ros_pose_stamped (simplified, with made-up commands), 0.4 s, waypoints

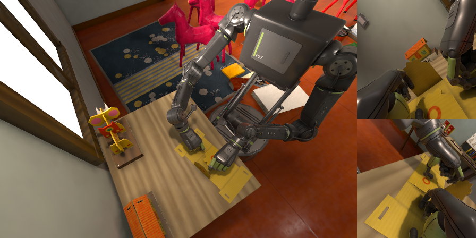R 526 -38 0, 1 -4 -100, -4 100 -4, 27, tips 16 18 106, 16 76 108, 6 44 74, -10 40 66, -22 39 60. L 548 107 26, 52 2 -85, -85 0 -53, 27, tips 16 -17 106, 16 -77 108, 6 -43 74, -10 -40 66, -21 -39 59. Base. Camera 762 165 806, -31 -40 -86, -72 69 -6
right_pose: {position: {x: 0.5261, y: -0.0385, z: -0.0005}, orientation: {x: -0.020, y: 1.000, z: -0.022, w: 0.004}}
right_gripper: {position: 0.0274}
right_thumb: {thumb_x: 0.0160, thumb_y: 0.0176, thumb_z: 0.1063}
right_index: {index_x: 0.0161, index_y: 0.0763, index_z: 0.1077}
right_middle: {middle_x: 0.0060, middle_y: 0.0437, middle_z: 0.0742}
right_ring: {ring_x: -0.0100, ring_y: 0.0402, ring_z: 0.0664}
right_little: {little_x: -0.0216, little_y: 0.0389, little_z: 0.0600}
left_pose: {position: {x: 0.5483, y: 0.1066, z: 0.0261}, orientation: {x: -0.684, y: 0.677, z: -0.186, w: 0.200}}
left_gripper: {position: 0.0274}
left_thumb: {thumb_x: 0.0161, thumb_y: -0.0174, thumb_z: 0.1064}
left_index: {index_x: 0.0160, index_y: -0.0767, index_z: 0.1076}
left_middle: {middle_x: 0.0060, middle_y: -0.0431, middle_z: 0.0744}
left_ring: {ring_x: -0.0099, ring_y: -0.0398, ring_z: 0.0661}
left_little: {little_x: -0.0214, little_y: -0.0389, little_z: 0.0594}
base: {forward: 0.0000, left: 0.0000, turn_left: 0.000}

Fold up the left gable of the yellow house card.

right_pose: {position: {x: 0.5254, y: -0.0392, z: -0.0078}, orientation: {x: -0.013, y: 1.000, z: -0.028, w: 0.002}}
right_gripper: {position: 0.0308}
right_thumb: {thumb_x: 0.0159, thumb_y: 0.0175, thumb_z: 0.1063}
right_index: {index_x: 0.0141, index_y: 0.0827, index_z: 0.1113}
right_middle: {middle_x: 0.0060, middle_y: 0.0439, middle_z: 0.0744}
right_ring: {ring_x: -0.0103, ring_y: 0.0401, ring_z: 0.0663}
right_little: {little_x: -0.0214, little_y: 0.0389, little_z: 0.0601}
left_pose: {position: {x: 0.5513, y: 0.1052, z: 0.0485}, orientation: {x: -0.704, y: 0.690, z: -0.113, w: 0.122}}
left_gripper: {position: 0.0269}
left_thumb: {thumb_x: 0.0160, thumb_y: -0.0177, thumb_z: 0.1058}
left_index: {index_x: 0.0156, index_y: -0.0769, index_z: 0.1080}
left_middle: {middle_x: 0.0060, middle_y: -0.0440, middle_z: 0.0744}
left_ring: {ring_x: -0.0099, ring_y: -0.0397, ring_z: 0.0661}
left_little: {little_x: -0.0208, little_y: -0.0391, little_z: 0.0598}
base: {forward: -0.0001, left: -0.0001, turn_left: -0.001}
